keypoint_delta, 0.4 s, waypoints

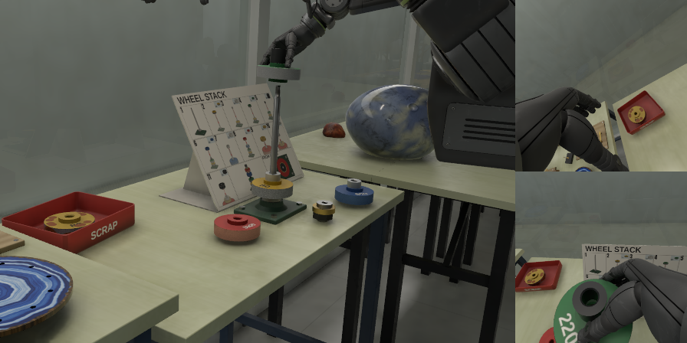R 46 115 1331, -33 75 -58, -68 24 69, 69, tips 11 -1 106, 17 80 107, 3 81 106, -10 81 102, -24 79 90. L -139 -19 1023, 0 100 0, 95 0 -31, 81, tips 13 10 103, 18 -89 104, 3 -90 105, -11 -90 102, -24 -88 86. Base. Camera 1207, 1 27 96, 100 -5 0

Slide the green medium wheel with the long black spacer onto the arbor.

R501532497491508516512499497t501527500i499486501m501489499r501495501 L500500500 B500500500
